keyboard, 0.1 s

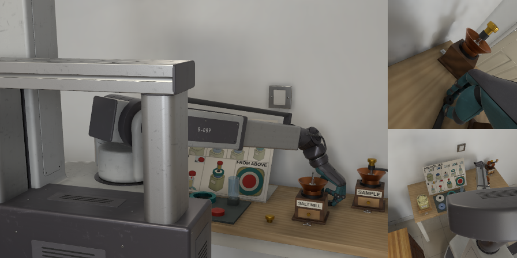R 461 576 1551, -14 99 4, 95 15 -28, 20, tips 15 28 123, 24 64 123, 6 63 123, -9 31 79, -18 32 70. Base. Camera 594, 0 21 98, 100 0 0

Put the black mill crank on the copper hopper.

> x15 thumb 0 2 0
